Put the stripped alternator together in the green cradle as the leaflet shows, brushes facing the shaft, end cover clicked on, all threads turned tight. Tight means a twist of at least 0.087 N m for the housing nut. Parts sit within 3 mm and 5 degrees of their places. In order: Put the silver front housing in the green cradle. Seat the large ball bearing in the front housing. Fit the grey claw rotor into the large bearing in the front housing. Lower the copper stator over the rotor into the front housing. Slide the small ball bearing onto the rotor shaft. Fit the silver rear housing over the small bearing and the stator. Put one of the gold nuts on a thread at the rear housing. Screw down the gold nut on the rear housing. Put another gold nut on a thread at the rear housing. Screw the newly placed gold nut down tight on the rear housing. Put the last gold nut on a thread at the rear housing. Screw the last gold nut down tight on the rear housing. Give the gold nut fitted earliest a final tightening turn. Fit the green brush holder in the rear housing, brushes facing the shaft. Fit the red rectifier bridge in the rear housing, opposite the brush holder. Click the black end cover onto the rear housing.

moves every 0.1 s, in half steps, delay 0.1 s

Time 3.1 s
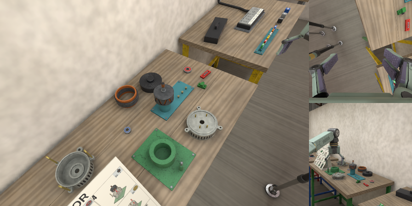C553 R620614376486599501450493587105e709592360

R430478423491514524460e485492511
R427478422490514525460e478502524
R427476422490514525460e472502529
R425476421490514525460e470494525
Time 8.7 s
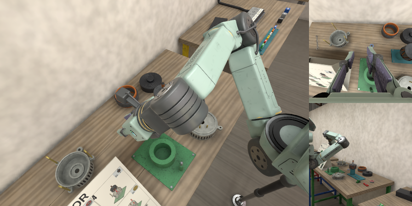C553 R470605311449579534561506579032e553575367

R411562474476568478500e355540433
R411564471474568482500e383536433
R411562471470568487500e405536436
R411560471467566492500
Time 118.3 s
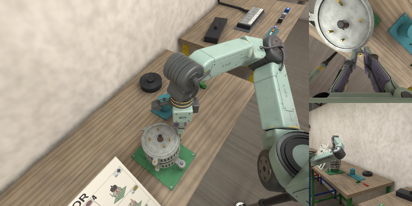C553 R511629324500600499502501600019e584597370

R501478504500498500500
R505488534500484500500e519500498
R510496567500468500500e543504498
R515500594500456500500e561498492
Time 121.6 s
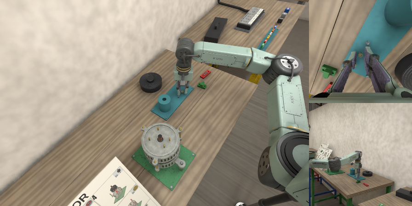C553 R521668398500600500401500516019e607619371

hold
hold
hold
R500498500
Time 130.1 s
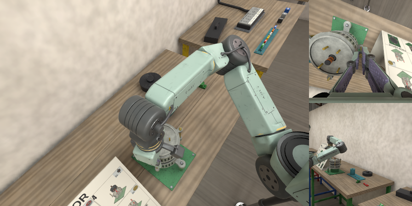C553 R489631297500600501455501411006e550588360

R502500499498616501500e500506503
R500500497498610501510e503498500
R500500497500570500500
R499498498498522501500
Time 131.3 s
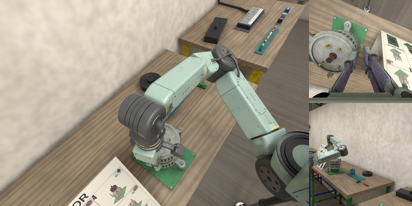C553 R489629297500600500476500403016e544598362

R500508500500384500500e494510502
R500508500502394499500e484524502
R498508501500432500500e483526500
R498504501500474500500e493512500
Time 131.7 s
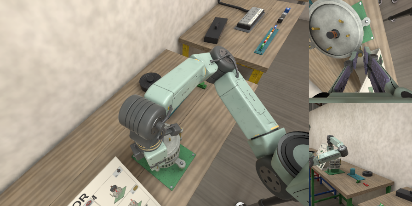C553 R489630296500600500554500416016e542600363

hold
hold
R500502500500500500484
R500502503500508500500
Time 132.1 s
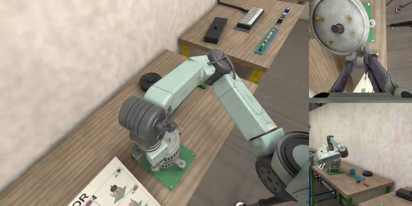C553 R489631297500600500564500423016e541601363

R500502503500546500500
R501500502500588500500
R501500502500612500500
R501500502500616500500e542438489
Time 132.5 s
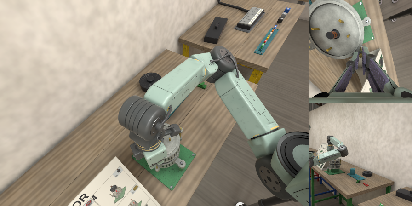C553 R489631297500600500537500407007e544597362

R503500500498616501500e528460491
R503500500498618501500e512490499
R502500499500616500500e503500500
R502500499500616500500e502498499
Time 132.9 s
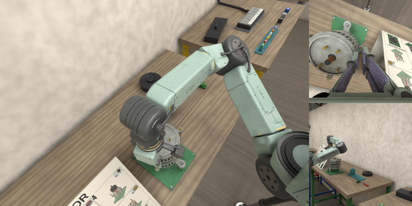C553 R489631297500600500455500411006e550589361

R502500499498618501500e504496499
R502500499498608501510e509490498
R502500499498568501500
R500498500498522501500
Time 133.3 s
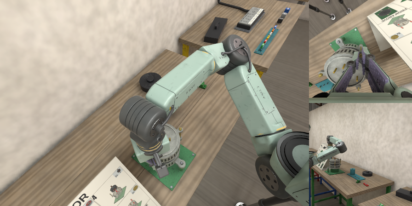C553 R489631297500600501404500471007e550588360

R497494500498460501500
R494490499500412500500
R497492500499390498500
R498496501500386500500e472542509
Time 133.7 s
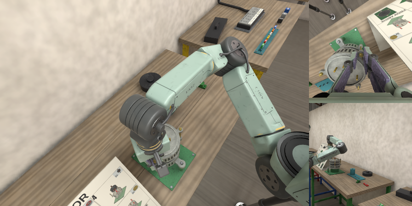C553 R489630297500600501412500453016e548592361

R498500501500382500500e487520502
R500502500500384500500e497504500
R500504500502384499500e503498500
R500506500500386500500e492514503
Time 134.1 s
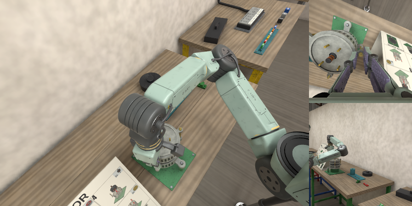C553 R489629297500600500477500403016e544598362

R500508500500384500500e492514503
R497508500500390500484e487522502
R496510501500430500500e492518503
R497508502500480500500e497510502
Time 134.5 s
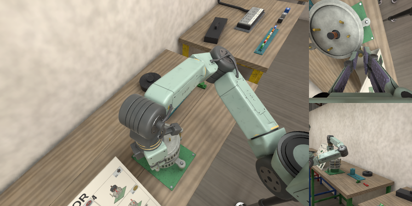C553 R489630297500600500554500416015e543600363

R501502502500542500500e514480499
R501502502500590500500
R501500502500612500500
R503500500500616500500
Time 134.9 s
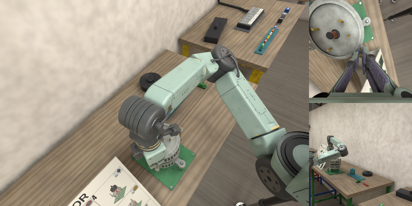C553 R489631297500600500546500411007e545597362

R503500500500616500500e526462491
R503500500500614500500e510486497
R502500499500614500500e504496499
R502500499498614501500e503498500
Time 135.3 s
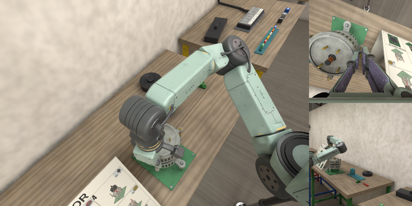C553 R489631297500600500455500411006e550589361

R502500499498616501500e500504503
R502500499498608501510e500504503
R502500499498570501500
R500498500498520501500
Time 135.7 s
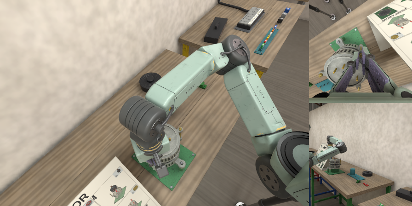C553 R489631297500600501404500471007e550589361

R497494500498460501500
R494490499500412500500
R497492500500388500500
R500496500500384500500e478532504
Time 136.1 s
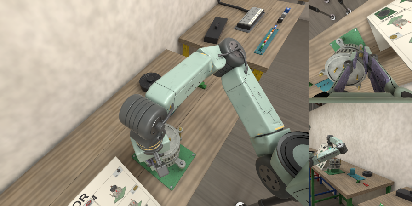C553 R489630297500600500412500453016e547593362

R498500501500384500500e498504501
R500502500502382499500e507490500
R500504500502384499500e496506501
R500506500500384500500e497510502
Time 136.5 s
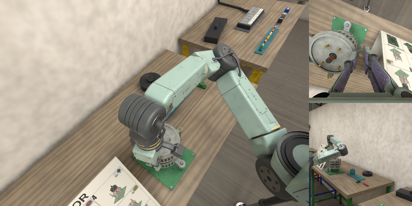C553 R489629297500600500476500403016e545596362

R500506500500382500500e488522504
R498508501500392500500
R497508500500432500500
R498508501500472500500
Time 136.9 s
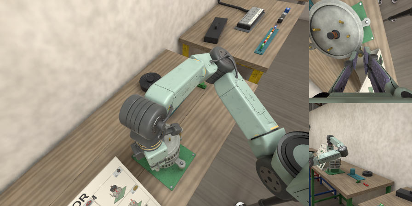C553 R489630297500600500554500416016e542601363

R500502500
hold
R500500500500502500484
R498502501
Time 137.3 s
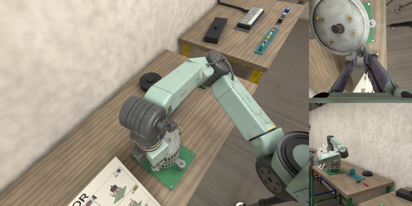C553 R489631297500600500564500423016e540603363

R500502503500508500500
R500502503500546500500
R501500502500588500500e532452496
R501500502500612500500
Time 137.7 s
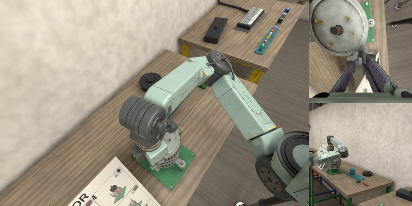C553 R489631297500600500554500416008e542602363

R503500500500618500500
R503500500500616500500
R503500500498614501500e524468492
R503500500498618501500e507494500
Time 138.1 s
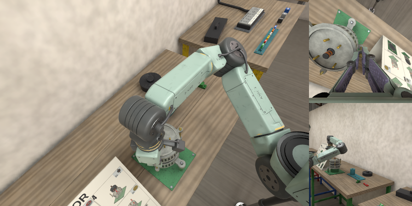C553 R489631297500600501476501403006e549589361

R503500500498616501500e500506503
R502500499498616501500e501502502
R502500499498608501510e501502502
R502500499498570501500
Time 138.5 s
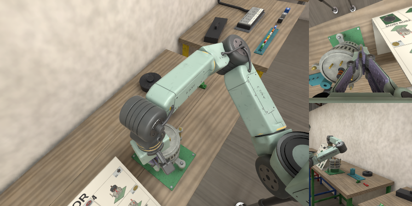C553 R489631297500600501412500453006e550588361

R501500502498520501500
R498496501500460500500
R496492501500412500500
R494492499500388500500
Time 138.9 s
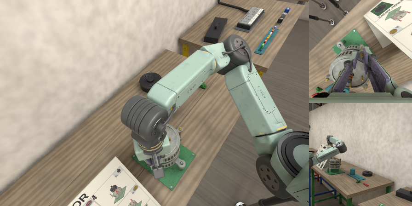C553 R490631297500600501404500471016e550590361

R498496501500386500500e478532504
R500500500500386500500e496508501
R500500500500384500500e497502500
R500504500500384500500e497504500
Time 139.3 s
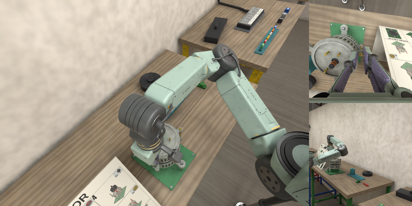C553 R489630297500600500456500410016e545597362

R500506500502384499500e502496499
R500506500502384499500e491514502
R497508500500390500484
R496508501500430500500
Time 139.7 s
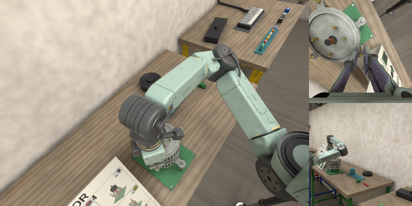C553 R489630297500600501537501407016e544598362

R498506501500482500500
R501500502500542500500
R501500502500588500500e533452498
R501500502500612500500
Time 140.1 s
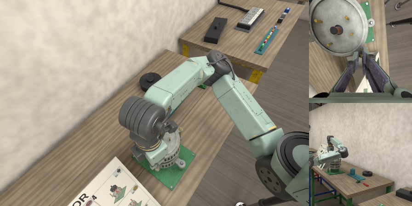C553 R489631297500600500553500415007e542601363

R503500500500618500500
R503500500500616500500e531456492
R503500500500620500500e520472493
R503500500500618500500e508490497
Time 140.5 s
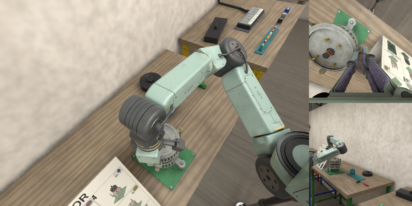C553 R489631297500600500476500403006e549590361

R503500500500616500500e501502502
R502500499500618500500e497506502
R502500499498612501510e504496499
R502500499498570501500
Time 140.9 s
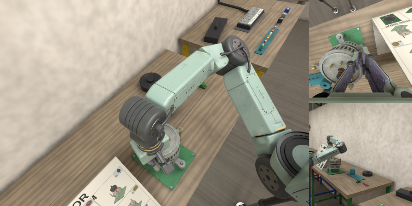C553 R489631297500600501411500454006e550589361

R503500500500520500500
R500496500500458500500
R498492501500410500500
R497492502500388500500
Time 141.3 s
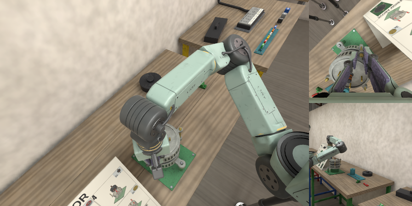C553 R490630297500600500404500471016e550590361

R498496501500386500500e475532504
R499500498502384499500e493506500
R500502500502384499500e499498498
R500504500500384500500e501502502
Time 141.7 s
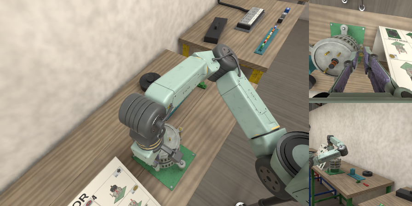C553 R489629297500600500456500410016e545597362

R498506501500384500500e498506501
R500506500500384500500e491514502
R497508500500390500500
R497508500500430500500
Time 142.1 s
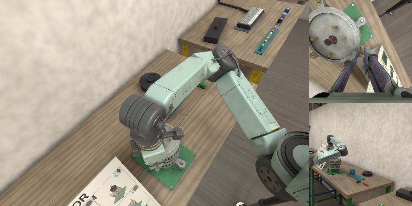C553 R489630297500600500537500407016e544598362

hold
hold
hold
R500502500500500500484
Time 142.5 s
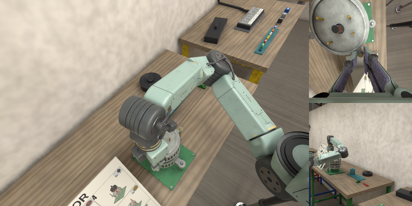C553 R489631297500600500564500423016e541602363

R498502501500508500500
R500502500500546500500
R500502500500588500500e533452498
R503500500500610500500
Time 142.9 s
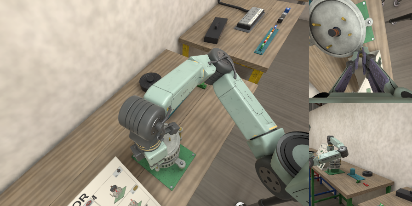C553 R489631297500600500545500411008e542601363

R503500500500614500500
R503500500500618500500e530456490
R503500500500616500500e518476494
R502500499500616500500e506492498
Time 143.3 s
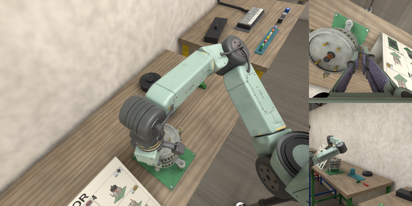C553 R489631297500600501464500407007e550589361

R502500499498614501500e500504503
R502500499498616501500e498508504
R502500499498608501510e504496499
R502500499498570501500
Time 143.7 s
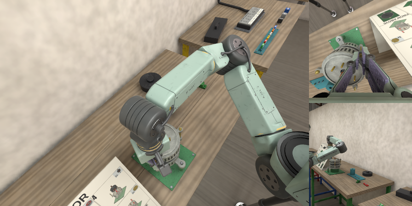C553 R489631297500600501407500463006e550589361

R502500499498520501500
R500496500500458500500
R498494501500410500500
R496494501499388498500
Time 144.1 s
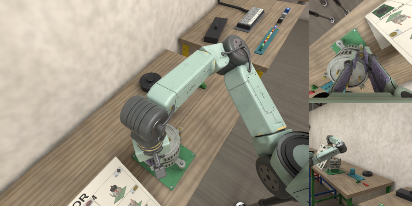C553 R490630297500600500407500463016e550589361

R497496500500384500500e474536505
R498500501502384499500e486518501
R500500500502382499500e494504499
R500504500500386500500e500500500
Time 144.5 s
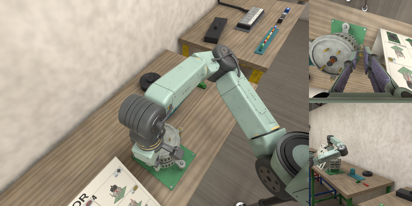C553 R489630297500600500457500410016e544597362

R500506500500384500500e498504501
R500506500500384500500e494510502
R497506500500390500484
R498506501500428500500e487524502
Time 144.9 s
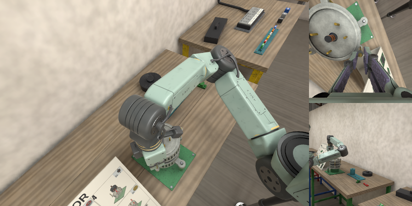C553 R489630297500600500546500411016e543598362

R498504501500482500500
R501502502500542500500
R501500502500590500500
R503500500500612500500
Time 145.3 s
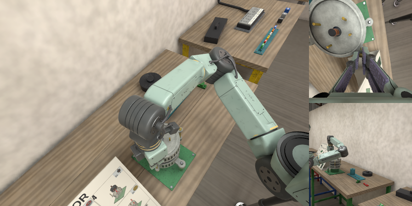C553 R489631297500600500554500416008e543600363

R503500500500616500500
R503500500500616500500e526460491
R503500500500616500500e512484496
R502500499500616500500e503494498
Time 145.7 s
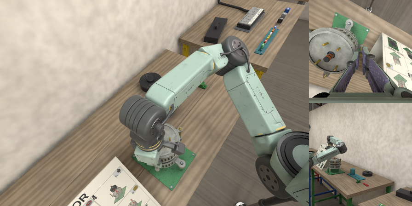C553 R489631297500600500465500406006e550590361

R502500499500618500500e502496499
R502500499498618501500e500504503
R502500499498606501510e500504503
R502500499498572501500
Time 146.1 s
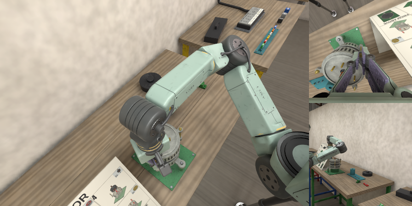C553 R489631297500600501407500463006e550589361

R502500499498520501500e498506501
R500496500500458500500
R498494501500410500500
R496494501500388500500e464550509
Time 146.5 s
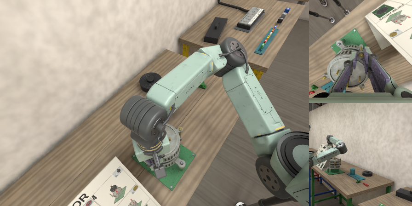C553 R490630297500600500407500462016e549591361

R497496500500386500500e480526503
R500500500502384499500e497502500
R500502500502386499500e503492498
R500502500500384500500e494506499
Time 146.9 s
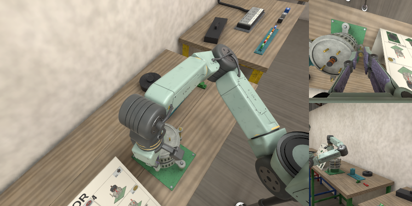C553 R489630297500600500466500406016e544597362

R500504500500384500500e497508502
R500506500500384500500e488518501
R498506501502392499500
R498506501500430500500
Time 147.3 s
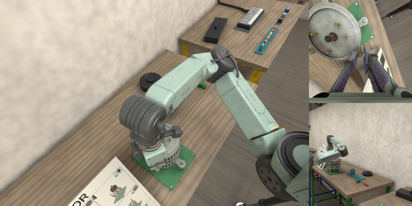C553 R489630296500600500546500411016e543599363

hold
R500500500500496500500
hold
hold
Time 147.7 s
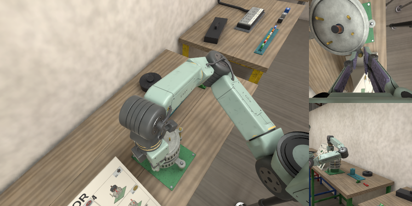C553 R489631297500600500564500423016e541603363

R498502501500500500484
R498502501500508500500
R498502501500548500500
R500502500500590500500
